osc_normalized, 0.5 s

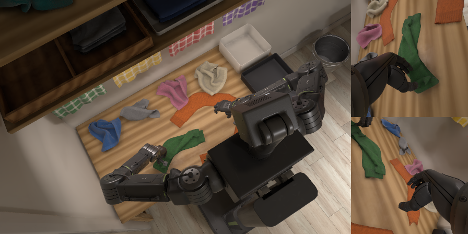R 357 -116 952, 0 0 -100, 87 50 0, 50, tips 13 8 105, 18 71 105, 3 71 105, -10 71 102, -23 72 91. L 343 269 876, -22 31 -93, -52 77 38, 32, tips 12 -17 104, 18 -62 105, 3 -62 105, -10 -63 102, -24 -64 91. Base. Camera -42 253 2288, 36 -11 -93, -51 -85 -10

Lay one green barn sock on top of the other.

[0.000, 0.000, 0.000, 0.000, 0.000, 0.000, -0.24, 0.000, 0.000, 0.000, 0.000, 0.000, 0.000, 0.000, 0.000, 0.000, 0.000, 0.000, 0.000, 0.000, 0.000, 0.000, -0.077, 0.116, -0.077, -0.363, -0.228, -0.111, 0.19, 0.000, 0.000, 0.000, 0.000, 0.000, 0.000, 0.000, 0.000, 0.000, 0.000, 0.000, 0.000, 0.000, 0.000, 0.000, 0.000, 0.000, 0.000]
